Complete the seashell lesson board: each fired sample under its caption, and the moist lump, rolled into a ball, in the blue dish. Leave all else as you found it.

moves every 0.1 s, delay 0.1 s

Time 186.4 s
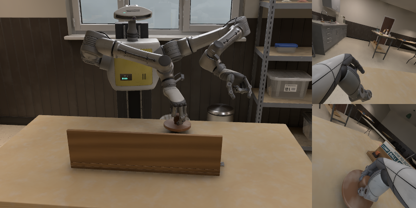C520 R525630553497600498541499409019t515531634i527565634m508568635r489547560e434552590 L598608571509568427401500487035t513485634i516413635m506453580r489457571e614546669

R481502478497500501500t493533487
R488502478498500499500t493533487
R497502481499500497500t493533487
R502496486500500496500t493532487m498484492
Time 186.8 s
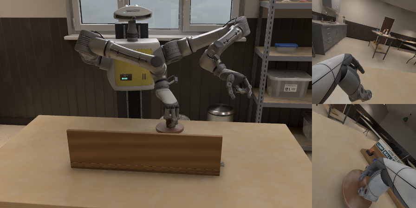C520 R518630545495600494541496409019t515531634i527564634m509568635r489547560e428552589 L598608571509568427401500487035t513485634i516413635m506453580r489457571e614546669

R501484493503500497500t493532487
R496479490504500497500t493533487
R490486480t493533487
R486496471501500498500t493533487
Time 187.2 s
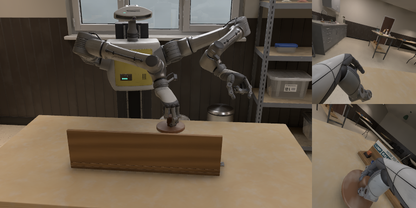C520 R518625539500600497541497409019t515531634i527565634m508568635r489547560e425553588 L598608571509568427401500487035t513485634i516413635m506453580r489457571e614546669

R486500469502500498500t493533487
R489500476t494533487
R494499489t494533487
Rt494533487
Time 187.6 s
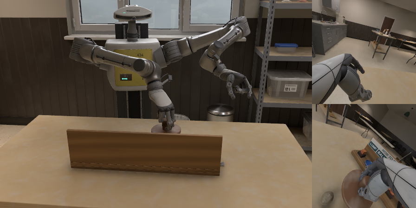C520 R513624528502600500541499409019t515531634i527565634m508568635r489547560e422559586 L598608571509568427401500487035t513485634i516413635m506453580r489457571e614546669

Rt494533487
Rt494533487
R501499507499500501500t494533487
R505500521498500503500t494533487
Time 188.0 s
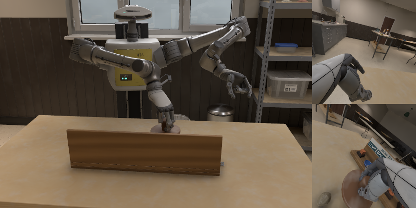C520 R513624526502600500541499409019t515531634i527565634m508568635r489547560e422559586 L598608571509568427401500487035t513485634i516413635m506453580r489457571e614546670

R508501533497500505500t494533487
R509504539496500506500t494533487
R508509533497500505500t494533487
R504514520499500503500t494533487e514498503
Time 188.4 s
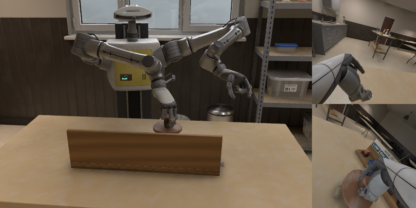C520 R515625536497600496541498409019t515531634i527565634m508568635r489547560e426553588 L598608571509568427401500487035t513485634i516413635m506453580r489457571e614546670

R500514511502500500500t494533487
R497507511505500496500t494533487
R499505516507500494500t494533487
R506504519505500493500t494533487
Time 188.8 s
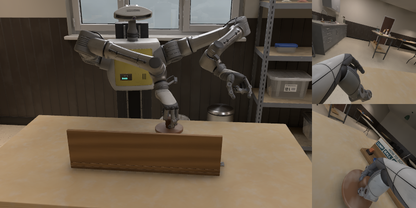C520 R517630544495600496541498409019t515531634i527564634m508568635r489547560e427552588 L598608571509568427401500487035t513485634i516413635m506453580r489457571e614546669

R514504519503500493500t495533487
R522503516502500493500t495533487
R526503511501500493500t495533487
R528502506500500494500t495533487
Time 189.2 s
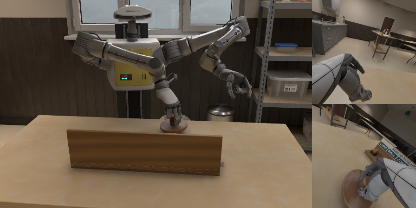C520 R522630552506600502541499409019t515531634i527564634m508568635r489547560e427554588 L598608571509568427401500487035t513485634i516413635m506453580r489457571e614546669

R527501500498500496500t495533488
R524502494496500499500t495533488
R519502490495500502500t495533487
R511503487495500506500t495533487
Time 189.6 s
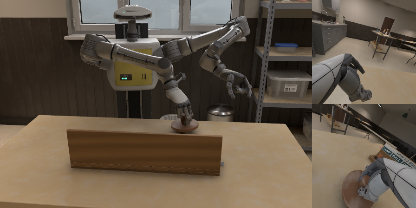C520 R535630552513599500540495409019t515531634i527565635m508568634r489547560e436556589 L598608571509568427401500487035t513485634i516413635m506453580r489457571e614546669

R501504486496500508500t495533487
R491504486498500508500t495533487
R482504490500500506500t495533487
R474504496501500504500t495533487
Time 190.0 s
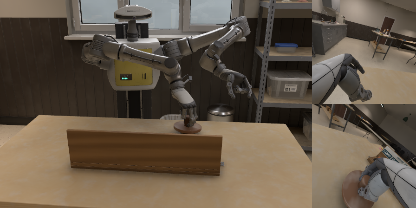C520 R537630546501600496541495409019t515531634i527565635m508568634r489547560e443557591 L598608571509568427401500487035t513485634i516413635m506453580r489457571e614546669

R470504503502500504500t495533487
R469503510503500503500t495532488
R473502517503500501500t495532488
R477502522504500500500t496532487
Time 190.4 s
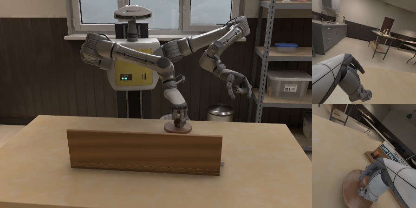C520 R525630547496600499541500409019t515531634i527565635m508568635r489547560e434554589 L598608571509568427401500487035t513485634i516413635m506453580r489457571e614546669

R482502523504500498500t496533488
R490502522504500495500t496533488
R498503518503500494500t496533487
R506503513500500495500t496533487
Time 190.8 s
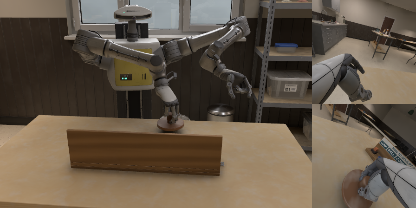C520 R519630557501600503541503409019t515531634i527565634m508568635r489547560e425551589 L598608571509568427401500487035t513485634i516413635m506453580r489457571e614546669

R513503506498500497500t496533487
R518502498497500500500t496533487m498484493
R520502489497500501500t496533487
R518502480497500501500t496533487
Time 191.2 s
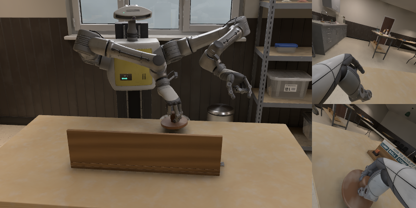C520 R524630559506600501541498409019t515531634i527565634m508568635r489547560e428551589 L598608571509568427401500487035t513485634i516413635m506453580r489457571e614546669

R513502473496500502500t496533487
R507501470496500503500t496533487
R501501471496500504500t496533487
R495502473497500504500t496533487
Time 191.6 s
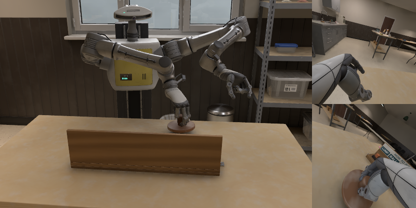C520 R530630548502600496541495409019t515531634i527565634m508568635r489547560e436555590 L598608571509568427401500487035t513485634i516413635m506453580r489457571e614546669

R489502478498500504500t496533487m498483492
R485502486499501504500t496533487
R485496493500501502500t496533487
R490484497502500498500t496533487
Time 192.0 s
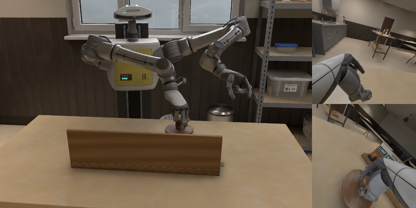C520 R528629539497600494541496409019t515532634i527565634m507568635r489547560e437557589 L598608571509568427401500487035t513485634i516413635m506453580r489457571e614546669

R491479492503500496500t496533487
R486486482502500496500t496533487
R481496473501500497500t496533487
R480500471501500498500t496533487
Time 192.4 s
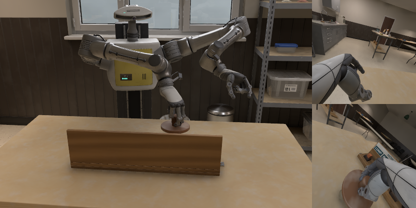C520 R523624536499600497541498409019t515532634i526565635m507568635r489547560e431556588 L598608571509568427401500487035t513485634i516413635m506453580r489457571e614546669

R484500478501500499500t496533487
R492500490t496533487
R497498498t496533487
R499498502t496533487
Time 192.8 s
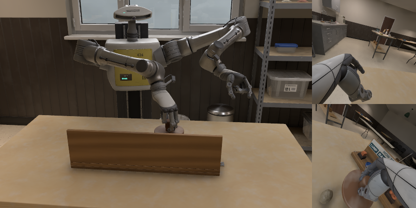C520 R516624525501600499541499409019t515532634i526565635m507568635r489547560e426561586 L598608571509568428401500487035t513485634i516413635m506453580r489457571e614546669

Rt496533487
R503499507t496533487
R511500518497500500500t496533487
R518503528495500500500t496533487
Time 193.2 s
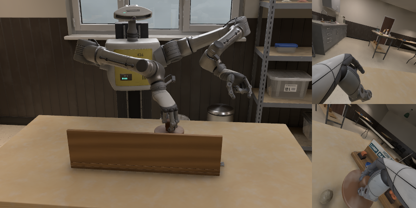C520 R517624526502600499541498409019t515532634i526565635m507568635r489547560e427560586 L598608571509568427401500487035t513485634i516413635m506453580r489457571e614546669

R521507532495500500500t496533487
R517511526496500500500t496533487
R508516514t496533487
R504515507502499498500t496533487
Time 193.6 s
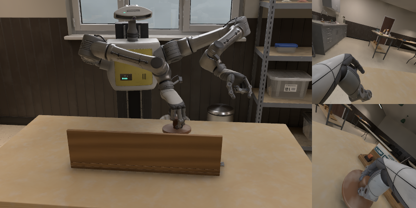C520 R525627536502600493541493409019t515532634i526565635m507568635r489547560e432556588 L598608571509568427401500487035t513485634i516413635m506453580r489457571e614546669

R505510507507499494500t496533487
R506508511509500493500t496532487
R505507518507500498500t496532487
R501507526505500503500t496532488
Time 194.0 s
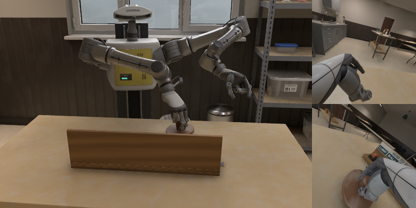C520 R528630540507600498541495409018t516532634i526565635m507568635r489547560e432560587 L598608571509568427401500487035t513485634i516413635m506453580r489457571e614546669

R496506531503499506500t496532488e505491504
R489506530502499507500t496532488
R483505527501500509500t496532487
R479505522499500510500t496532487
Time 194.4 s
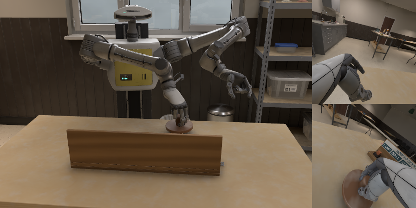C520 R528630552502600505541503409018t516532634i526565635m507568635r489547560e433556589 L599608571509568427401500487035t513485634i516413635m506453580r489457571e614546669

R477505515497500511500t496533487
R478505507496499509500t496533487
R481505499495499503500t496533487
R485506492495500498500t496533487
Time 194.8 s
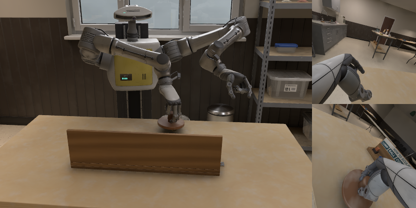C520 R520630559491600501541504409018t515531634i526565634m507568635r489547560e432549591 L598608571509568427401500487035t513485634i516413635m506453580r489457571e614546669

R490507484498500495500t496533487
R499507480501500492500t496533487
R509506479502500491500t496533487
R517506481502500492500t496533487
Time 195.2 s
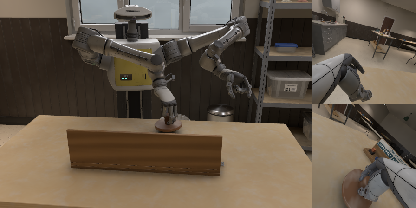C520 R517630554497600495541497409018t515531634i527564634m507568635r489547560e425550589 L598608571509568427401500487035t513485634i516413635m506453580r489457571e614546669

R524505486502500491500t496533487
R527504492503500491500t496533487
R527503499504500492500t496533487
R524504505505500495500t496533487
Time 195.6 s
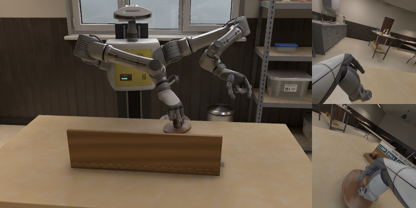C520 R527630547513599500541494409018t515532634i526565634m507568635r489547560e428557587 L598608571509568427401500487035t513485634i516413635m506453580r489457571e614546669

R519504510505499499500t495533487
R512504513503499503500t495533487
R504505516499500508500t495533487i496486495
R496505517496500510500t495533487
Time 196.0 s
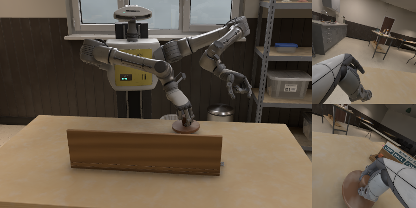C520 R535630550514599507541500409018t516532634i526565635m506568634r489547560e434560588 L598608571509568427401500487035t513485634i516413635m506453580r489457571e614546669

R487505514496500510500t495532487
R478504507496500509500t495532487
R471504500495500508500t495533487
R470503493495500506500t495533487
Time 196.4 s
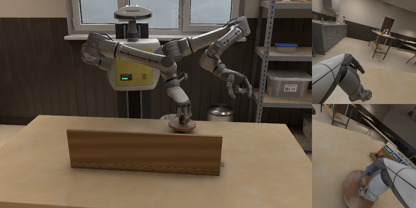C520 R531630555500600501541501409019t516532634i525566635m506568634r489547560e437554590 L598608571509568427401500487035t513485634i516413635m506453580r489457571e614546669

R472503487496500505500t495533487
R476502481496500503500t495533487
R481502477496500501500t495533487i498486495
R488503478498500499500t494533487
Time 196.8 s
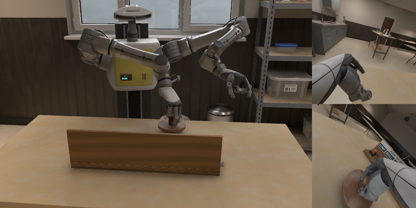C520 R520630550494600494541497409019t516532634i525566635m506568635r489547560e431550590 L598608571509568427401500487035t513485634i516413635m506453580r489457571e614546669

R496503481499500497500t494533487
R500496485501499496500t494533487
R499484491503500496500t494533487
R496480490504500497500t494533487
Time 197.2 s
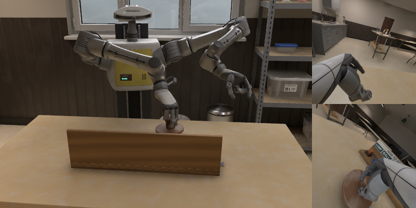C520 R518629541498600493541495409019t516532634i525566635m506568635r489547560e427553588 L598608571509568427401500487035t513485634i516413635m506453580r489457571e614546669

R490486480503500498500t494533487
R486495471502500499500t494533487
R486499469502500499500t494533487
R489501476t494533487
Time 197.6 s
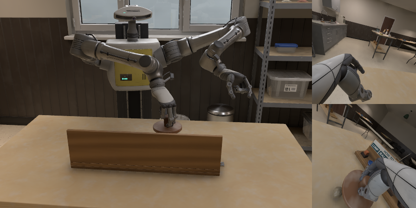C520 R515624535501600498541498409019t516532634i525566635m506568635r489547560e423555587 L598608571509568427401500487035t513485634i516413635m506453580r489457571e614546670

R494500489500500499500t494533487
Rt493533487
Rt493533487
R499498501t493533487
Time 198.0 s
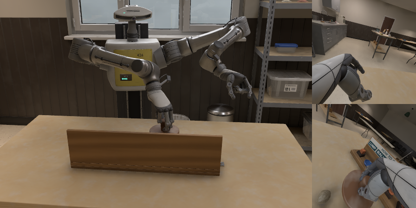C520 R512624527502600500541499409019t516532634i525566635m506568635r489547560e421559586 L598608571509568427401500487035t513485634i516413635m506453580r489457571e614546670

R501499507499500500500t493533487
R506500521498500502500t493533487
R510501533497500505500t493533487
R513504538496500506500t493533487m500483492
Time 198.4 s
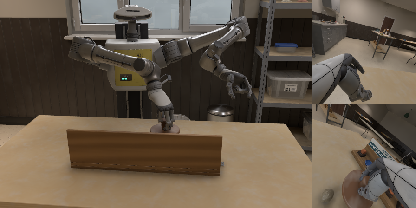C520 R513625530501600498541498409019t516532634i525566635m506568635r489547560e422557587 L598608571509568428401500487035t513485634i516413635m506453580r489457571e614546670

R511509533497500505500t493533487e521488507
R505514519t493533487
R500514511501500500500t493533487
R497509511505500497500t493533487m499484493
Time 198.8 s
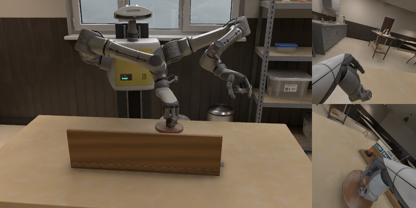C520 R518628543494600494541497409019t516532634i525566635m508568635r489547560e429551589 L599608571509568427401500487035t513485634i516413635m506453580r489457571e614546669

R499505516507500494500t492533486
R506504518506500493500t492533486
R514504519504500493500t492533486
R522503517502500493500t492532487
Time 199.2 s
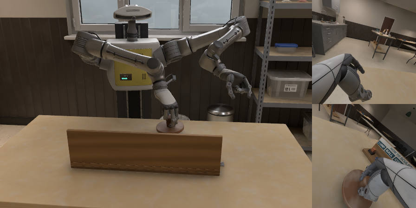C520 R519630549502600501541500409019t516532634i525566635m508568635r489547560e425553588 L598608571509568427401500487035t513485634i516413635m506453580r489457571e614546669

R526502511501500493500t492532487
R528502505500500493500t492532487
R527502500498500495500t492532487
R524502495496500498500t492532487
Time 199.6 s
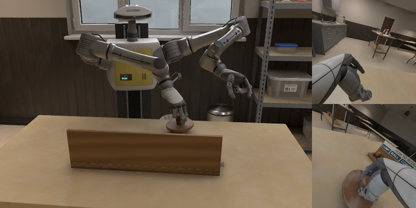C520 R529630553511599503541498409019t516532634i525566635m508568635r489547560e430555588 L598608571509568427401500487035t513485634i516413635m506453580r489457571e614546669

R519502490495500503500t492532487
R511503487495500507500t492532487
R502504486496501509500t492533487
R491505487498501508500t492533487
